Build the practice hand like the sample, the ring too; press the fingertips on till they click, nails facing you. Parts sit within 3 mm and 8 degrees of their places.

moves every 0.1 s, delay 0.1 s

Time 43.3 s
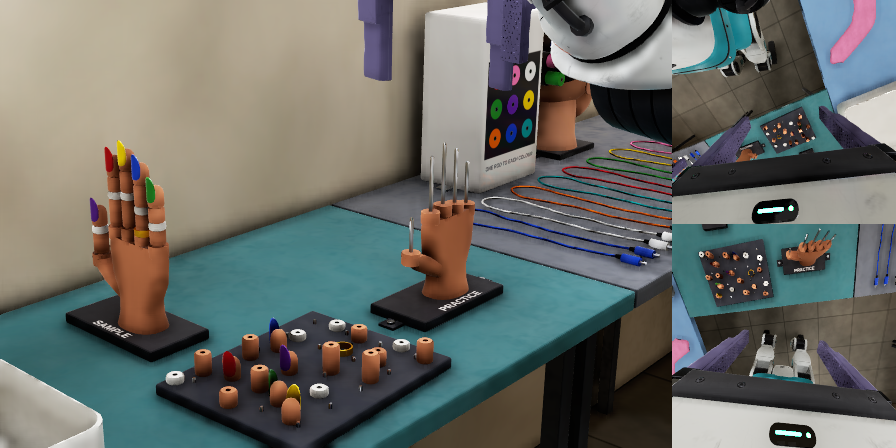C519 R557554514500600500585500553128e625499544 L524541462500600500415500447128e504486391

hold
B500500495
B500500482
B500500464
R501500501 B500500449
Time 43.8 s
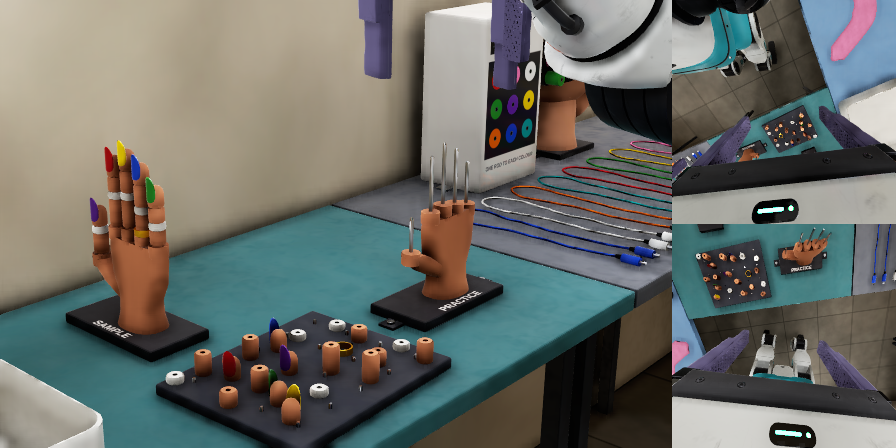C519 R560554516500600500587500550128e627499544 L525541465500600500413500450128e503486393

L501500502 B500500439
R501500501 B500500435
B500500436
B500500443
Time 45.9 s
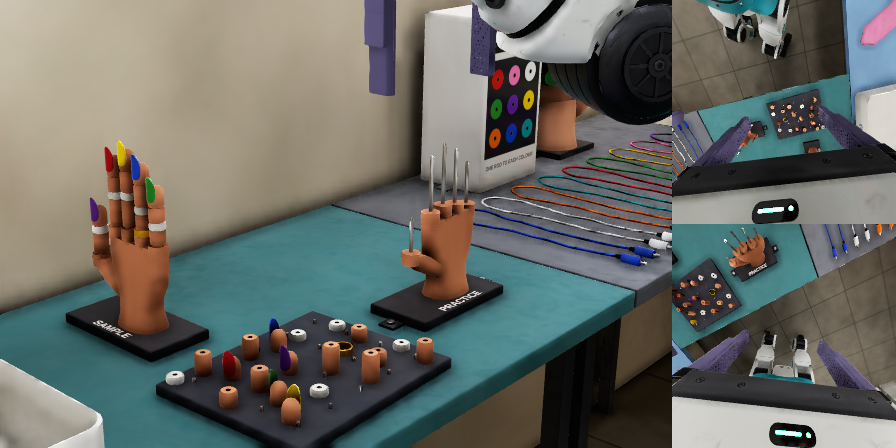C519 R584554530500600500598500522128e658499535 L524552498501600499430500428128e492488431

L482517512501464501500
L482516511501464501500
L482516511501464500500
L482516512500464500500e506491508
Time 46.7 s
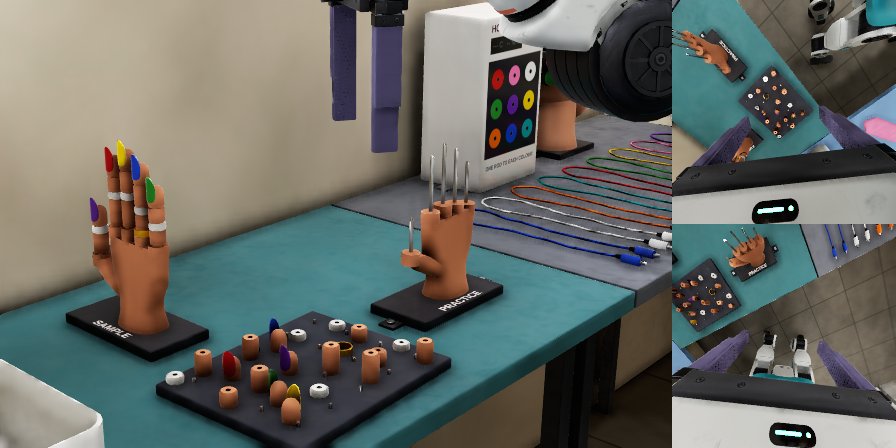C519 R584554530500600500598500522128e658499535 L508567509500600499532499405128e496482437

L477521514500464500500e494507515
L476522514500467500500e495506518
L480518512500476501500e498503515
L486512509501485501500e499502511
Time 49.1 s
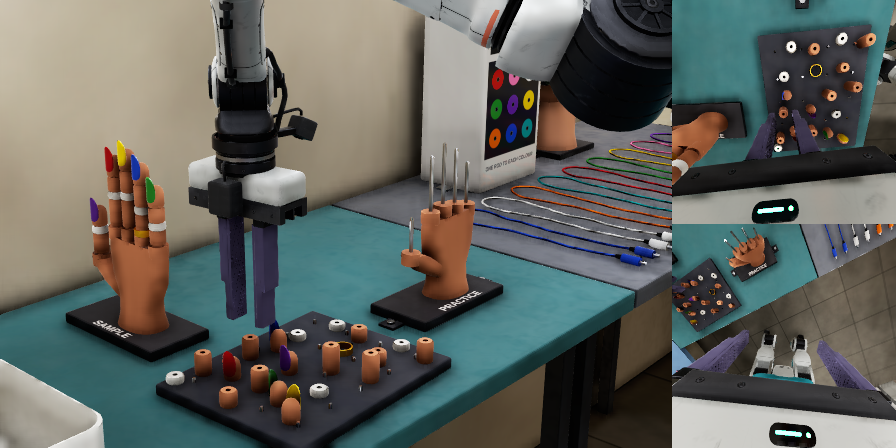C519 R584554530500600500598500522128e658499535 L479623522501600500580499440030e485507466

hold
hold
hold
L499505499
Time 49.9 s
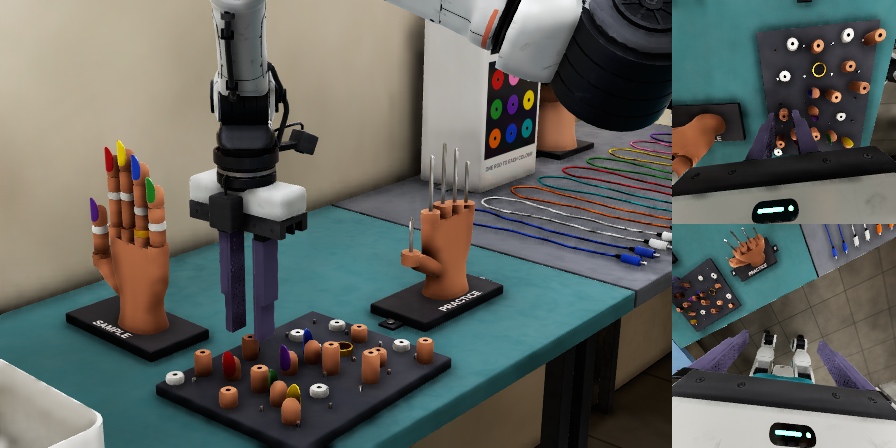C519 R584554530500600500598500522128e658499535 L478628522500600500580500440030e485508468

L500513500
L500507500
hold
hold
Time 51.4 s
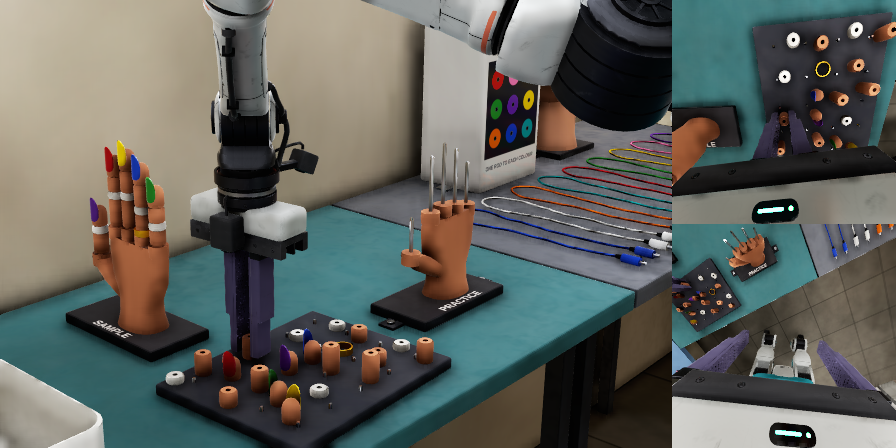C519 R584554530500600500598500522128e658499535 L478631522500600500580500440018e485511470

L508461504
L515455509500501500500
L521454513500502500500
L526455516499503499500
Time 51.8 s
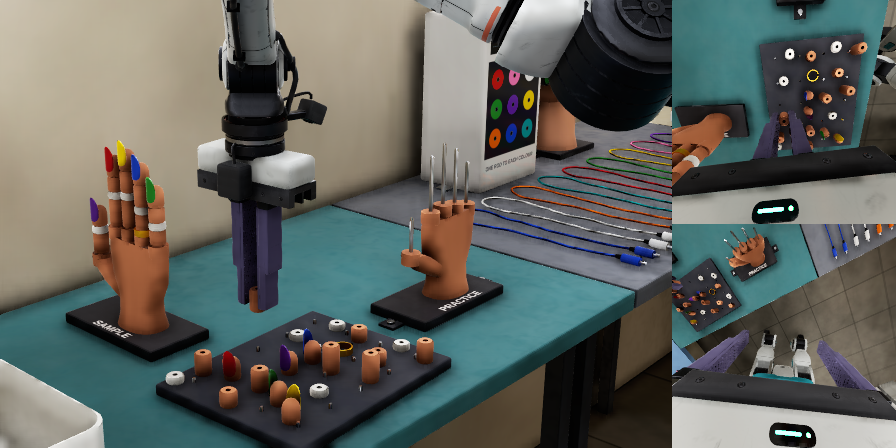C519 R584554530500600500598500522128e658499535 L482616524499600501580501440018e487502465

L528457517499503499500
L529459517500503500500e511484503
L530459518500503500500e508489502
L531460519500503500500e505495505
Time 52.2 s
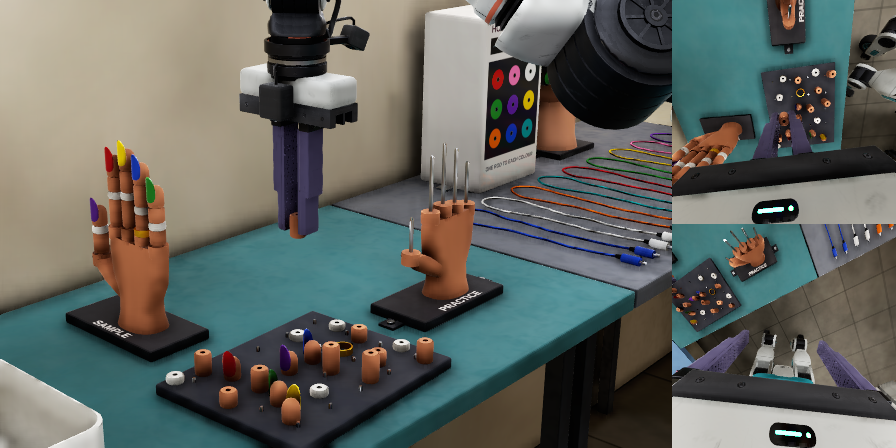C519 R584554530500600500598500522128e658499535 L494597531499600500577501436018e492493465

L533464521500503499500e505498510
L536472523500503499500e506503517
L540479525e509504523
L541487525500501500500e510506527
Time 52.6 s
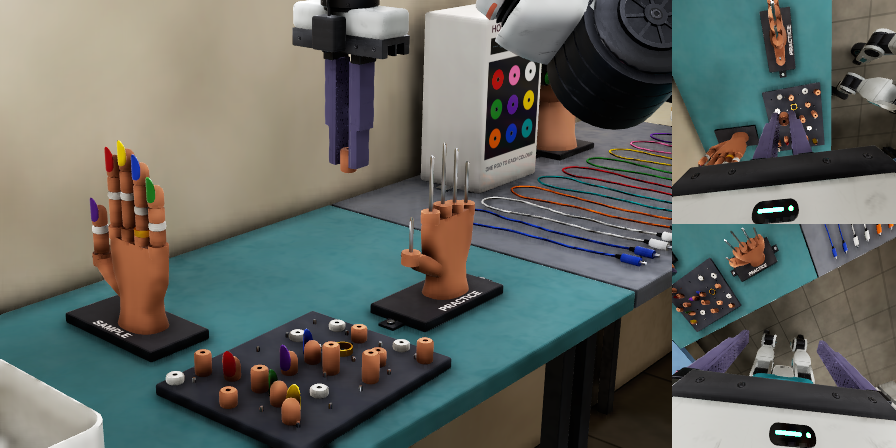C519 R584554530500600500598500522128e658499535 L508581540500600500574500433018e495492469

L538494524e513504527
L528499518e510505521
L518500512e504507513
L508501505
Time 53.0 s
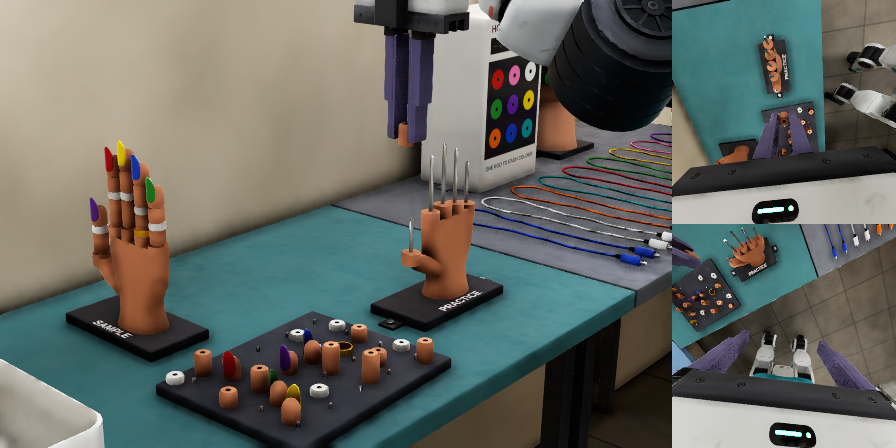C519 R584554530500600500598500522128e658499535 L524578550499600500573500432018e500494481

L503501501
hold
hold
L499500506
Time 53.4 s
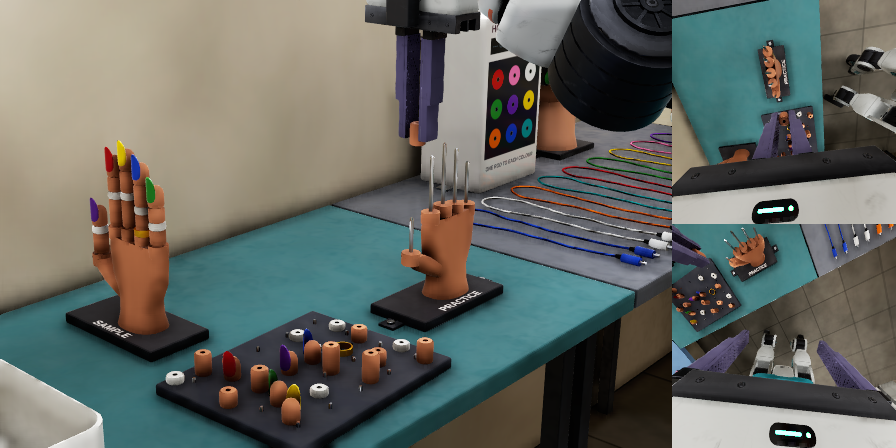C519 R584554530500600500598500522128e658499535 L526578551500600500573500432018e500495482

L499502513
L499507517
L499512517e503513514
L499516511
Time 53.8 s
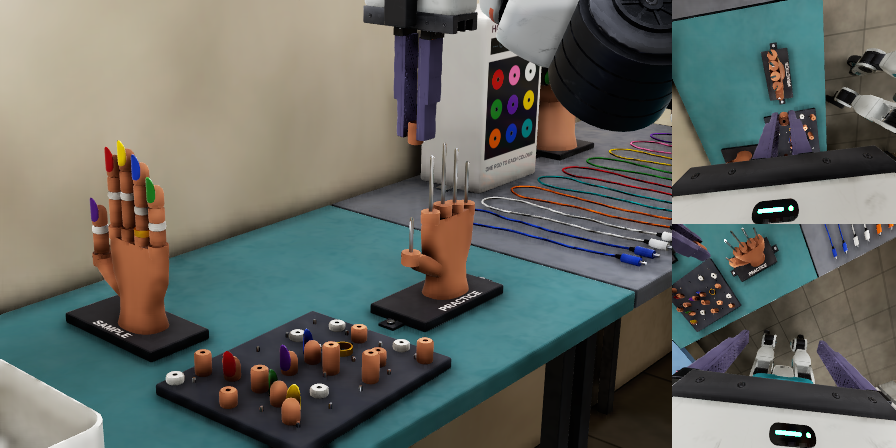C519 R584554530500600500598500522128e658499535 L526580556500600500573500432018e503498487

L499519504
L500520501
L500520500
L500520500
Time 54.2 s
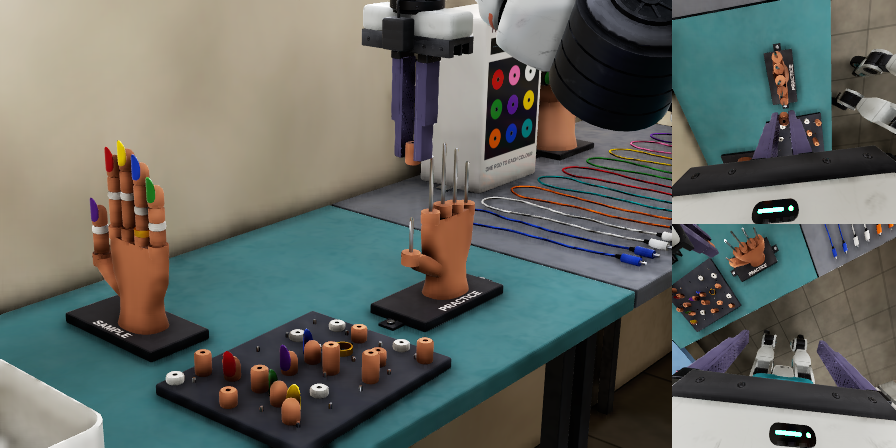C519 R584554530500600500598500522128e658499535 L526587558500600500573500432018e503501489

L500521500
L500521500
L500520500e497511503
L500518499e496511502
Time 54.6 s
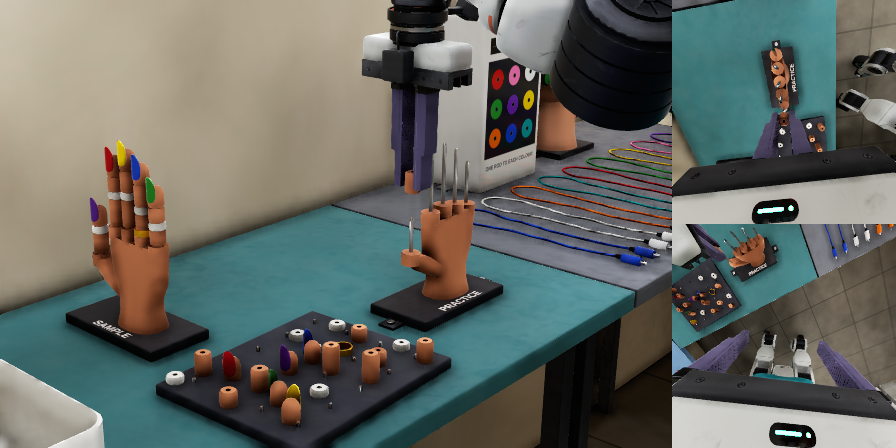C519 R584554530500600500598500522128e658499535 L526596558500600500573500432018e503504491

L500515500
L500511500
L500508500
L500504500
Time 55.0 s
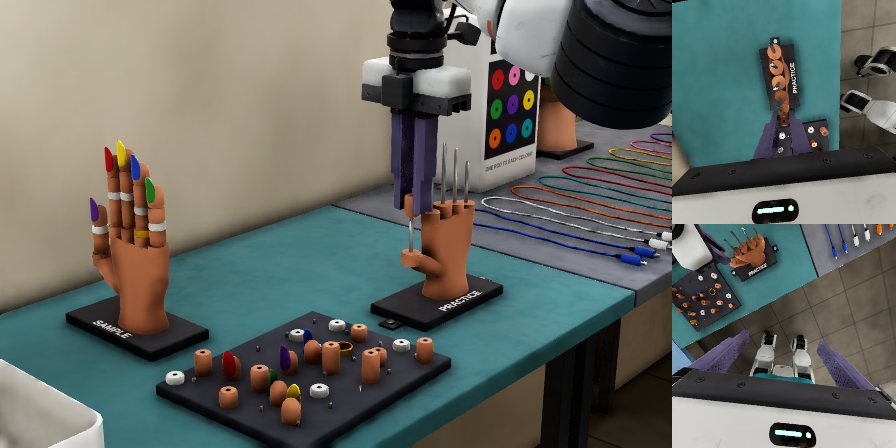C519 R584554530500600500598500522128e658499535 L526603558500600500573500432018e502508493

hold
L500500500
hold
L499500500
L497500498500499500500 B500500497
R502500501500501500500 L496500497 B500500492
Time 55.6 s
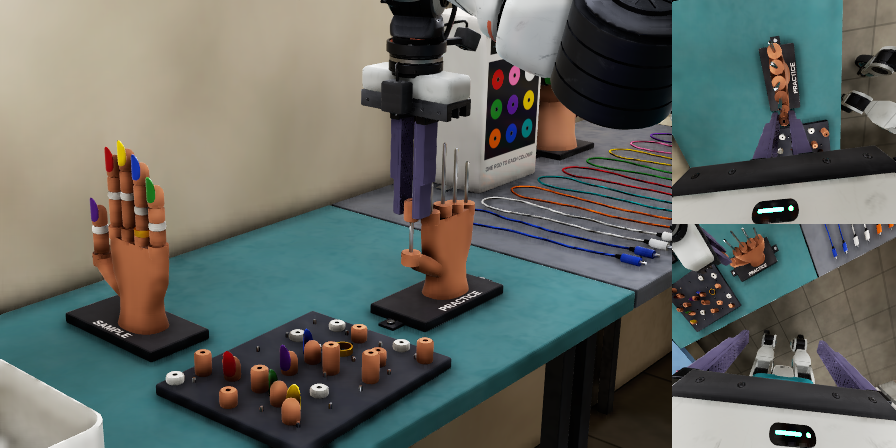C519 R584554530500600500598500522128e658499535 L526604558500600500573500432018e502508493

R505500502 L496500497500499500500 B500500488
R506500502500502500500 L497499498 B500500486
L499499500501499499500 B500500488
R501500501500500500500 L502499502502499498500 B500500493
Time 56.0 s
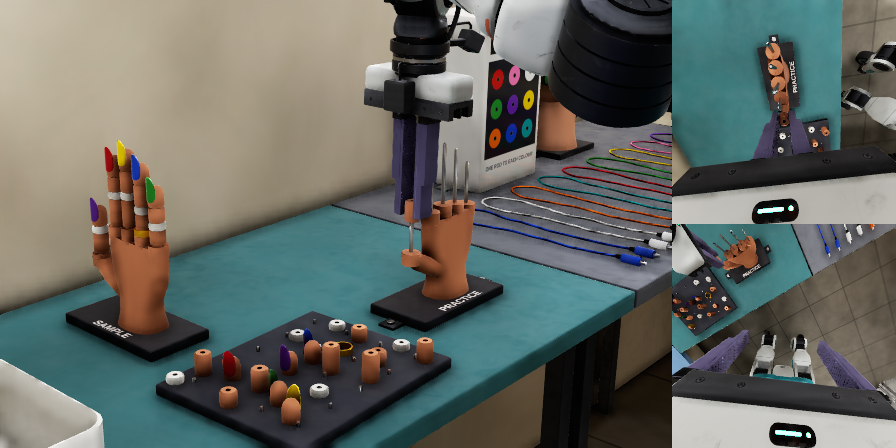C519 R589554531500600500599500516128e662499534 L526604559498600498572500431018e502508495

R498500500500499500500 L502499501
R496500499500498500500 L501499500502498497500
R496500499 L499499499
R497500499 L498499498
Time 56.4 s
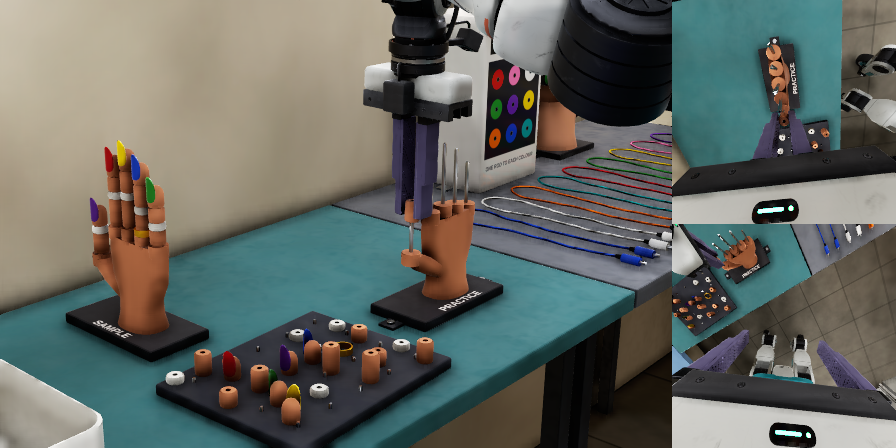C519 R588554531500600500598500517128e663499534 L526604559500600500573500432018e501508494

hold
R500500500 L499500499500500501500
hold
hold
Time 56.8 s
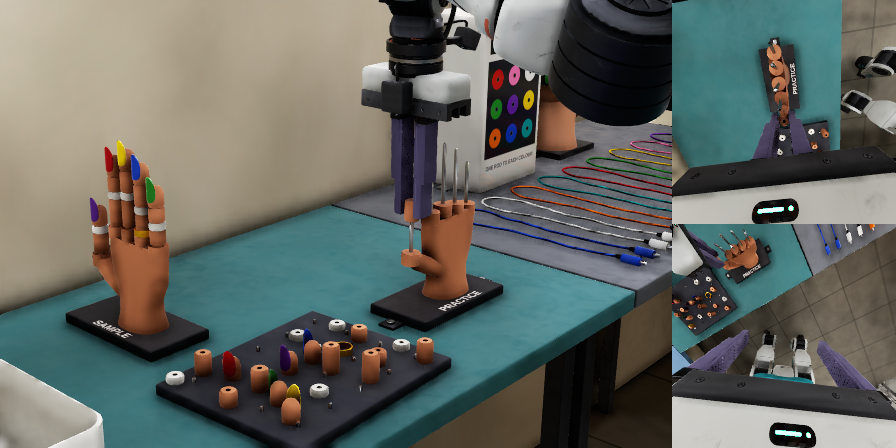C519 R588554531500600500598500517128e662499533 L526604558500600501573500432018e500508493

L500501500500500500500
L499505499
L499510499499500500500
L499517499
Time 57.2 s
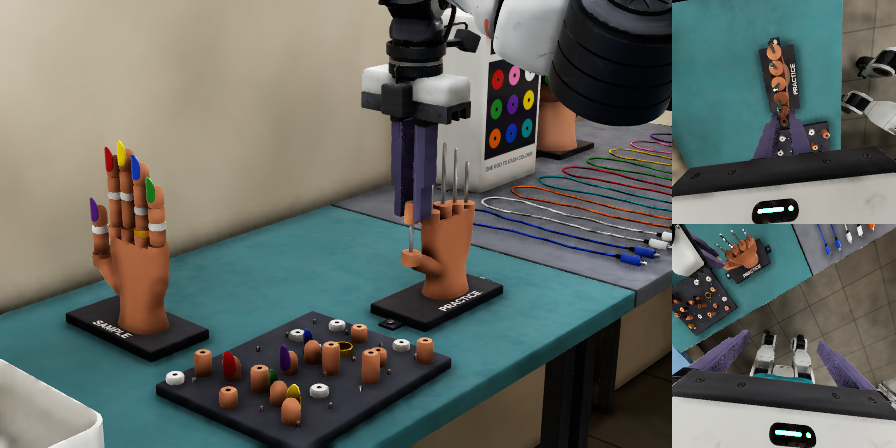C519 R588554531500600500598500517128e662499534 L526605558501600501573500432018e500508493

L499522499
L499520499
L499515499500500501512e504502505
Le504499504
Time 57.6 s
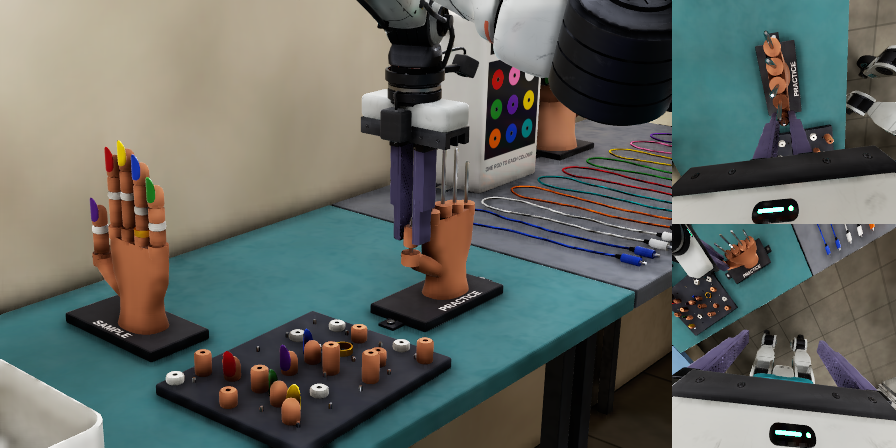C519 R588554531500600500598500517128e662499534 L526613558501600500573500432018e501511496

L499502499
hold
hold
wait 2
L500492500
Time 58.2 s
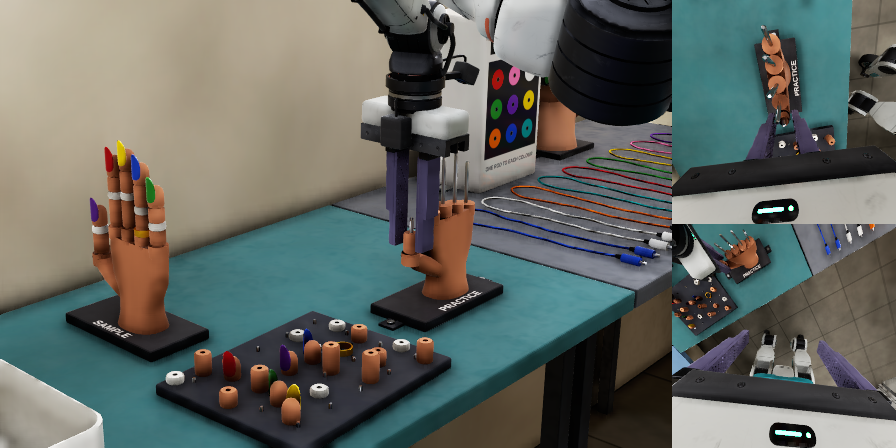C519 R588554531500600500598500517128e662499534 L526614558500600500573500432030e502511496

L500483500
L499473498
L498470494
L494480486499501500500
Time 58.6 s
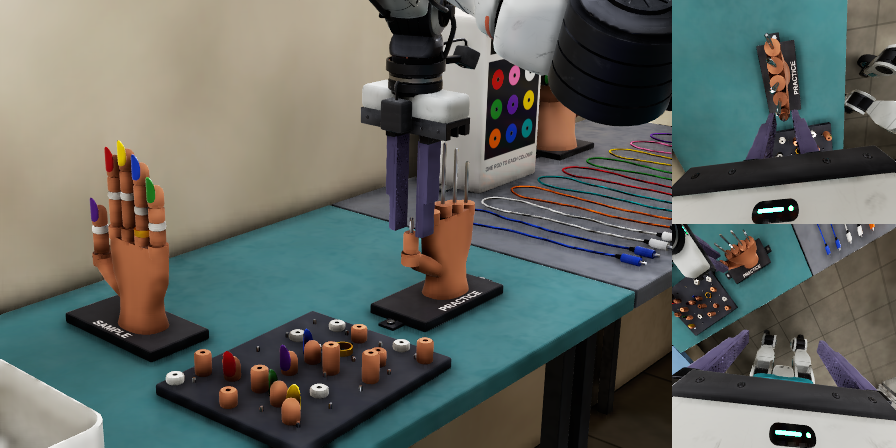C519 R588554531500600500598500517128e662499534 L526607558500600500573501432030e501507494

L489494476499502500500
L482504464500503500500
L478510456500505500500
L477512452500507500500
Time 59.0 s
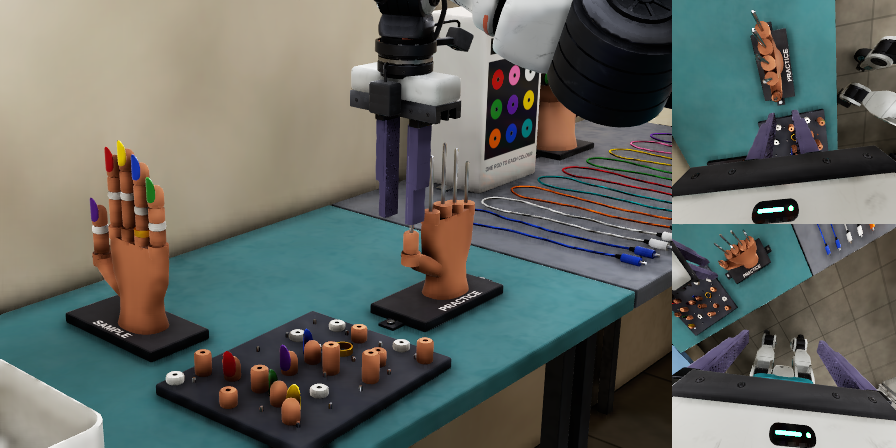C519 R588554531500600500598500517128e662499534 L521603548500600500571501430030e495504484

L477512450499508500500e473513453
L477512450499508500500
L477512450499508500500
L477512451499507500500
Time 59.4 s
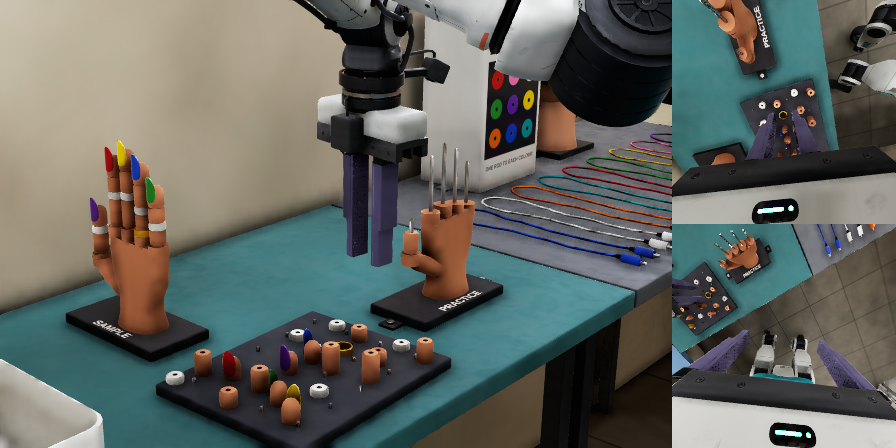C519 R588554531500600500598500517128e662499534 L510608527500600501563501422030e483509464

L477513452499506500500
L480518457499505500500
L484523463499505501500e503577448
L489523475
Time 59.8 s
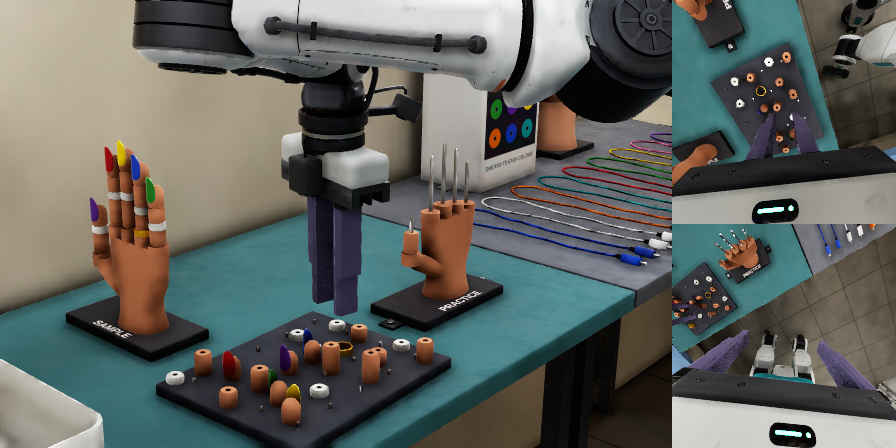C519 R588554531500600500598500517128e662499534 L500616505501600501554500416030e477539431

L492519486
L496511495
hold
hold
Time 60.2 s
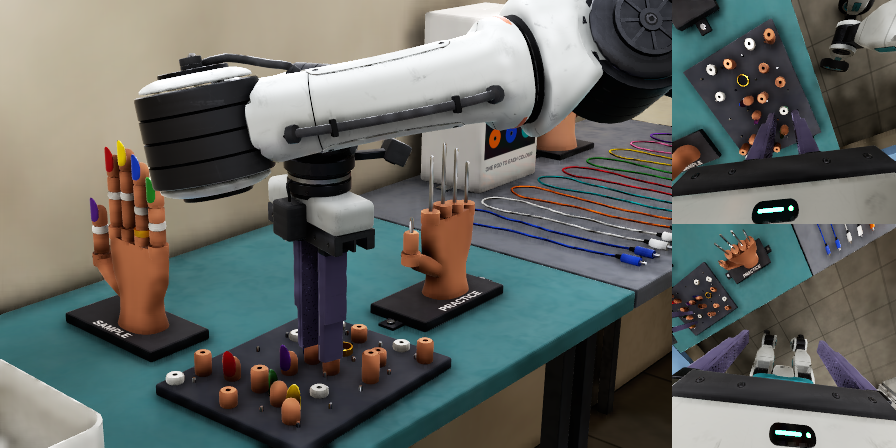C519 R588554531500600500598500517128e662499534 L498622500500600500553500415030e479545428

hold
L500506500
L500513500
L500520500500500499500
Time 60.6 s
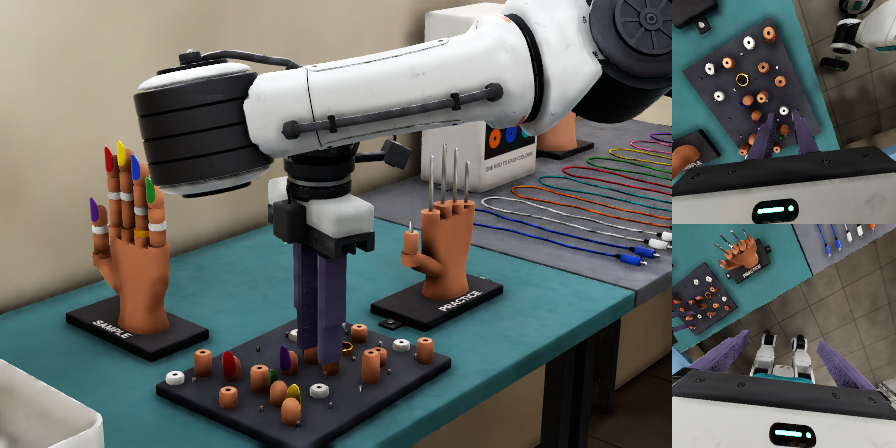C519 R588554531500600500598500517128e662499534 L498623500500600500553500415030e478544428

L499522500
L499520500500500500500
L500515500e496472519
L501508501e497484512
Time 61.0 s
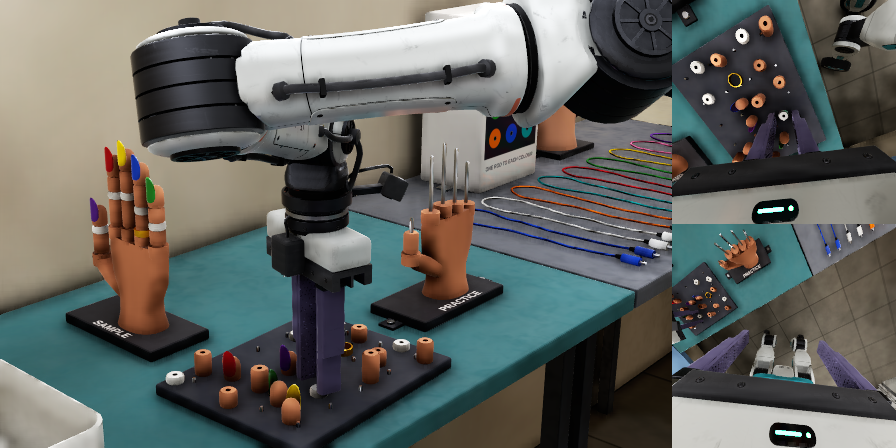C519 R588554531500600500598500517128e662499533 L497633500500600500553500415030e477534435

L501503501e499496503
Le499500499
L500500500500500500470
hold
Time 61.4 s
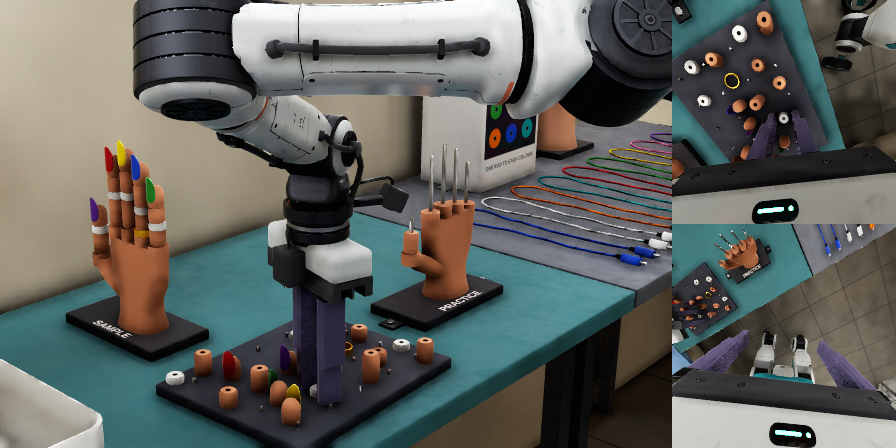C519 R588554531500600500598500517128e662499533 L498634500500600500553500415030e476533436

hold
L500500500
hold
hold
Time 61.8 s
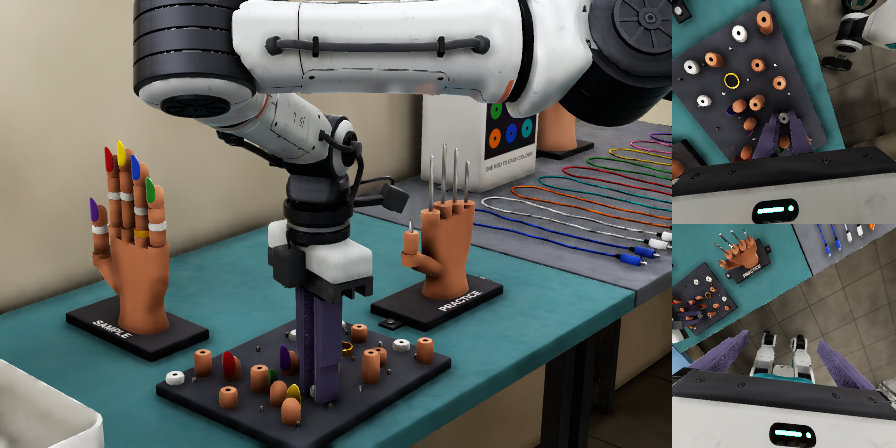C519 R588554531500600500598500517128e662499533 L498634500500600500553500415018e476532437

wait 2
L500493500e501514489
L501484501e503523482
L503473506e501513489
L505465512e499490504
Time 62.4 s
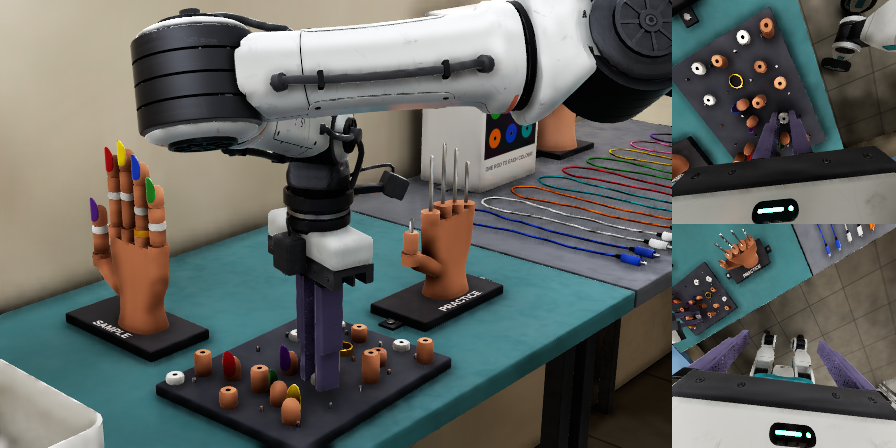C519 R588554531500600500598500517128e662499534 L498629500500600500553500415018e477538433

L509467521500498500500e497457529
L513473530500496500500e500441546
L518478537499495500500e506447554
L520480543500494499500e512459554
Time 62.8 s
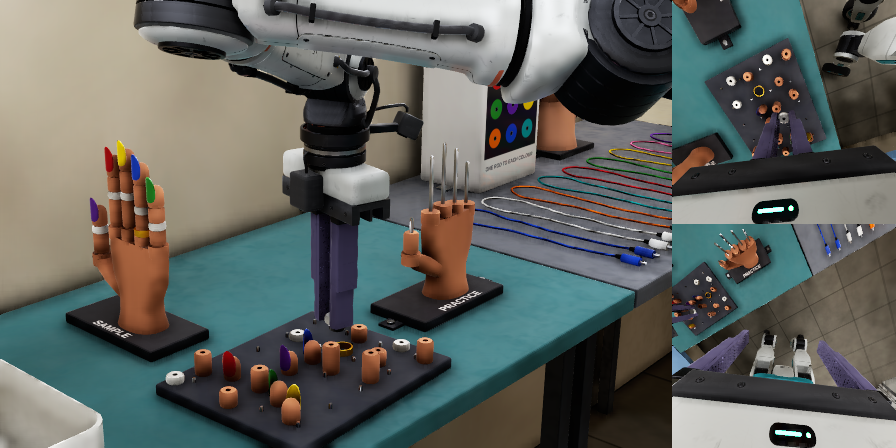C519 R588554531500600500598500517128e662499533 L503616511499600500556500417018e477523443

L521481546501493499500
L521481547501492499500
L521482546501492500500
L521481546501493500500
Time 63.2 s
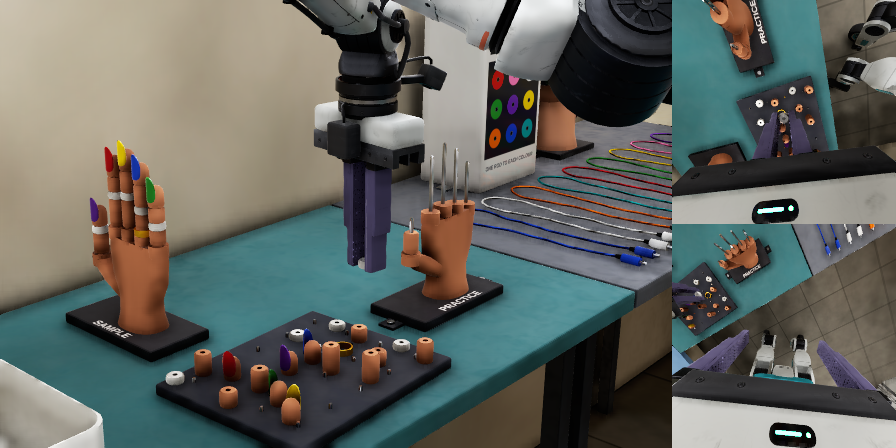C519 R588554531500600500598500517128e662499534 L512608530500600499565499424018e484508467

L521482546501493500500
L521483545501494500500e523497536
L519488541501496500500e520504532
L516496534e518506528
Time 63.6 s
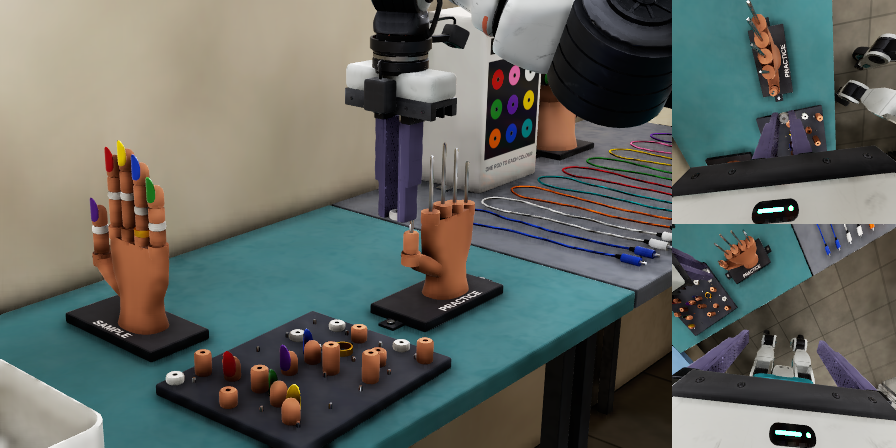C519 R588554531500600500598500517128e662499533 L522600550500600500572500431018e495503484

L510504523501499500500
L504512511
L501513503
L500511500
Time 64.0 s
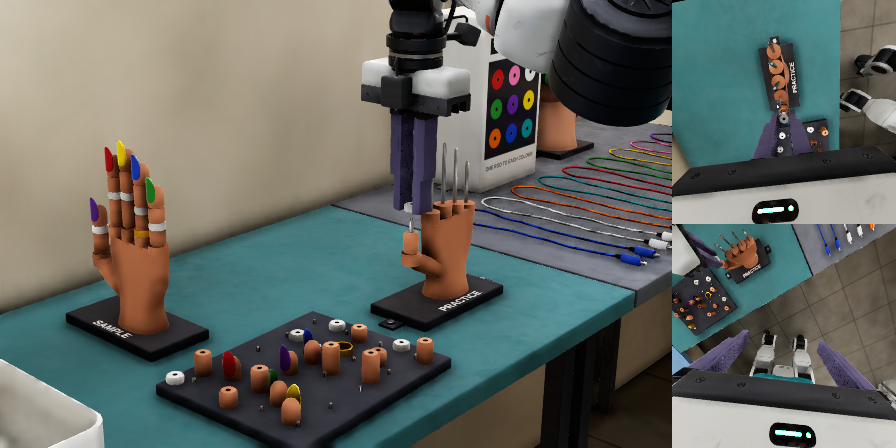C519 R588554531500600500598500517128e662499533 L526603558500600500573500432018e501506493

L500506500
hold
hold
L499501500
L499504500
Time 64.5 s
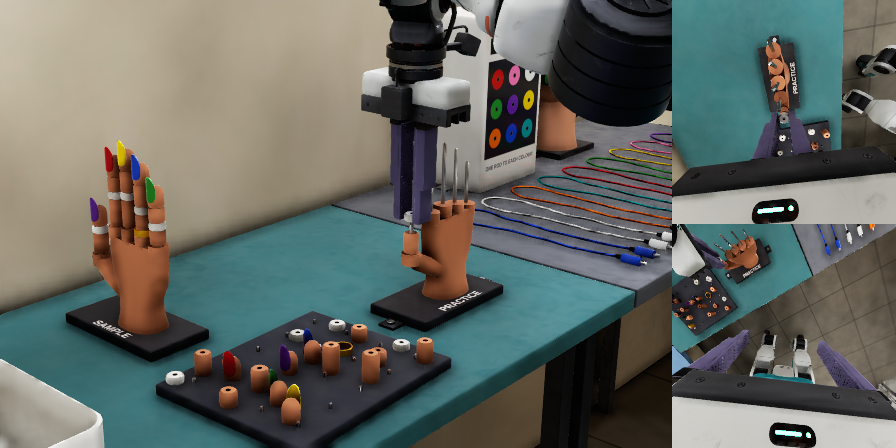C519 R588554531500600500598500517128e662499534 L526605558500600500573500432018e501507494

L500507500
L500509500
L500508500500500500512
L500505500
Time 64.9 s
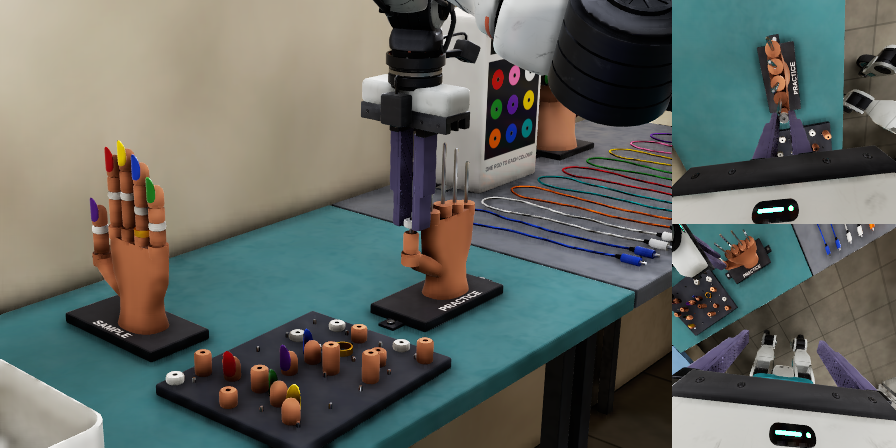C519 R588554531500600500598500517128e662499534 L526608558500600500573500432018e501508495

hold
hold
hold
hold
L500492500
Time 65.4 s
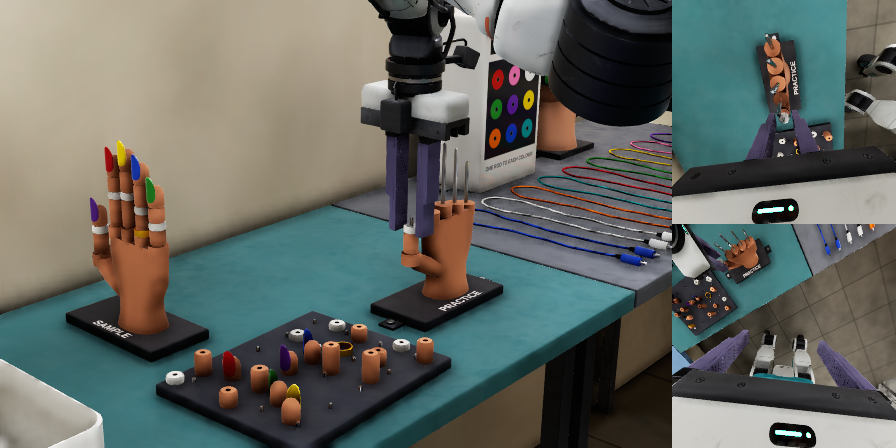C519 R588554531500600500598500517128e662499534 L526609558500600500573500432030e501509495

L500485499
L499480495
L497480489
L494490478
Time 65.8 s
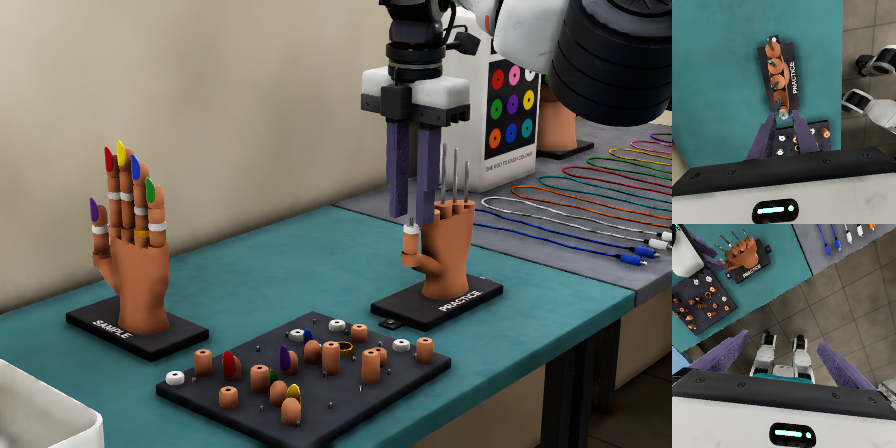C519 R588554531500600500598500517128e662499534 L526604557500600500573500432030e501506493

L491502468e481499475
L488511459
L487515453
L487515451
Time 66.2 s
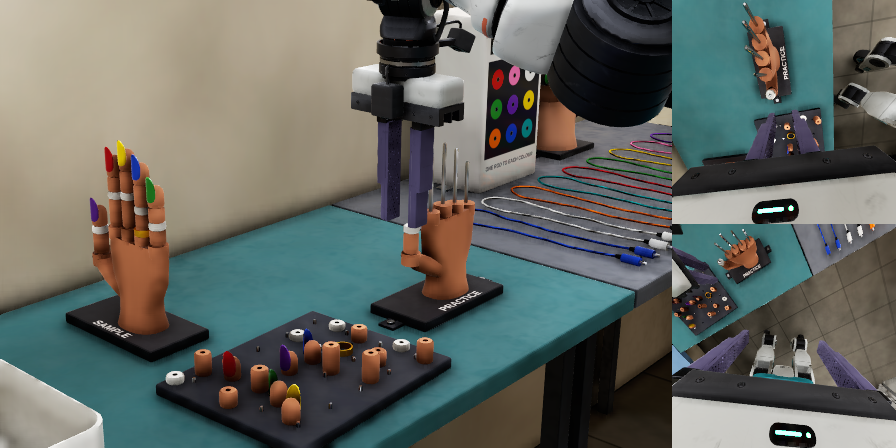C519 R588554531500600500598500517128e662499534 L522603544500600501573500432030e493504482

L487515450
L487516450e480515457
L487518452e481524456
L489522458
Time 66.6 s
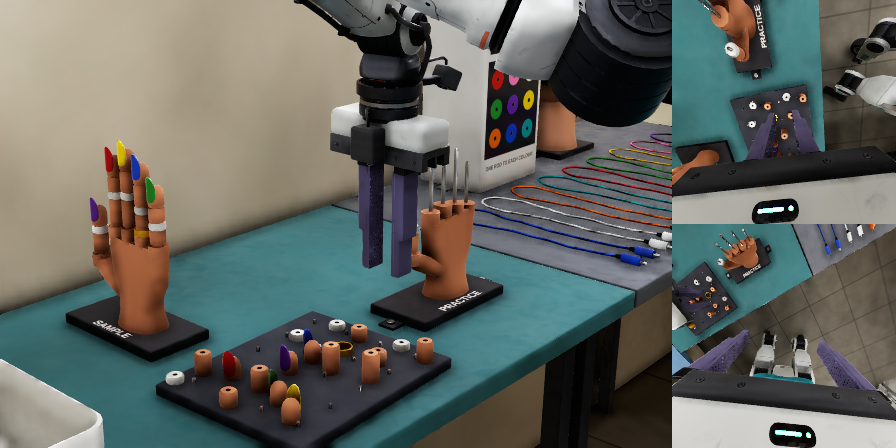C519 R588554531500600500598500517128e662499534 L516610523500600501573501432030e483509464

L491526466
L495523479
L498517491
L499509497
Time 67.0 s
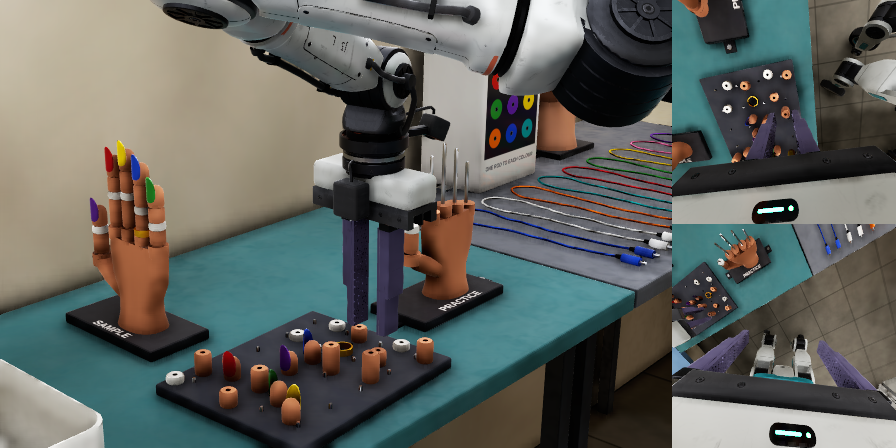C519 R588554531500600500598500517128e662499534 L512620509500600501573500432030e478519450

hold
hold
L500500500
L500501500
L500506500
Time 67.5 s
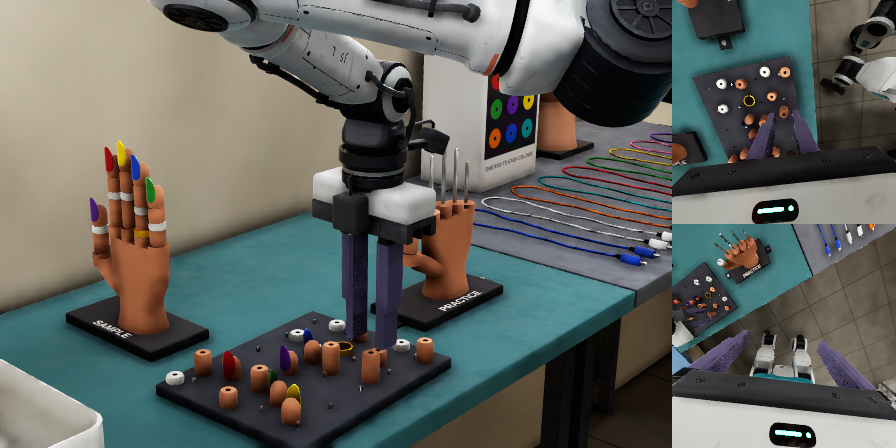C519 R588554531500600500598500517128e662499533 L512622508500600500573500432030e478519451

L500511500
L500516500
L500519500
L500518500
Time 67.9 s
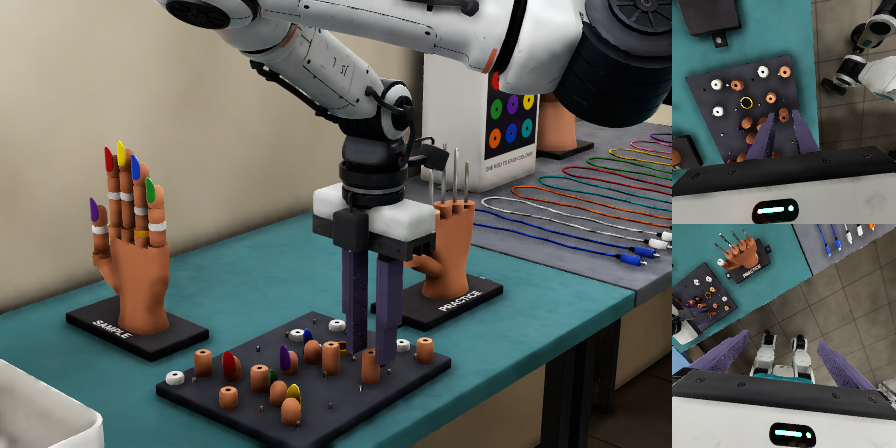C519 R588554531500600500598500517128e662499533 L512628508500600500573500432030e478519454

L500513500
L500507501
hold
hold
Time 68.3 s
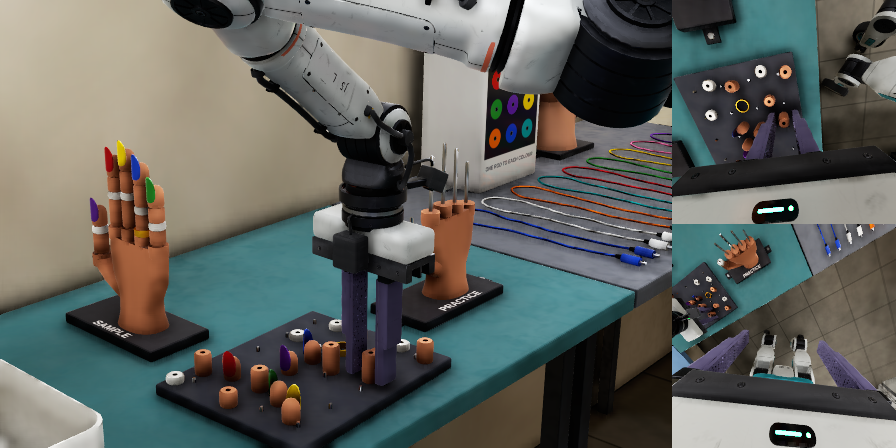C519 R588554531500600500598500517128e662499533 L512633508500600500573500432030e479519458

L500499500500500500470
hold
hold
hold
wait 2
